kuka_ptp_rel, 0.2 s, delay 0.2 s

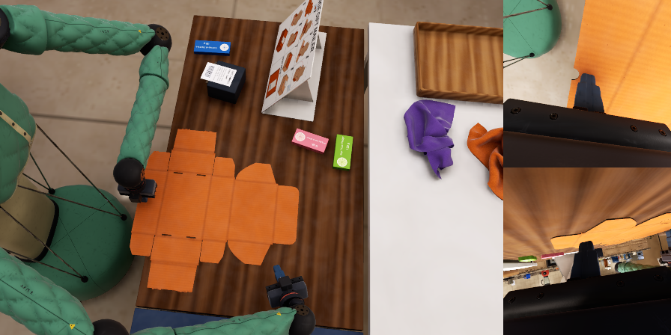R joints 67 29 -84 47 -46 83 -107, 927 -191 54, -32 76 -57, -92 -38 0, 0. L joints 49 33 -86 126 -130 95 1, 465 6 23, 1 0 -100, 100 1 1, 0. Torso joints 739. Base. Camera 876 -509 1480, -4 42 -91, 99 11 0

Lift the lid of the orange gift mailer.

R: PTP_REL {A1 0.00, A2 -0.05, A3 0.00, A4 -0.11, A5 0.01, A6 0.05, A7 -0.03}
L: PTP_REL {A1 -0.29, A2 -0.05, A3 -0.26, A4 -0.49, A5 -0.43, A6 -0.45, A7 -0.21}
L: GRIP(0.4)
